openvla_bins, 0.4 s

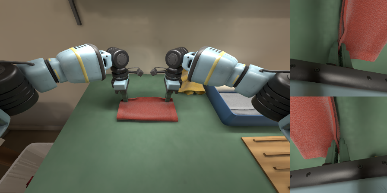R 112 12 549, -6 78 62, 2 -62 79, 6. L -99 12 549, 5 78 62, -1 62 -78, 6. Base. Head 0 45. Camera 420, 0 -71 -71

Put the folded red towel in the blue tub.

128 124 122 130 128 126 10 128 126 122 130 128 128 13 128 128 128 128 128
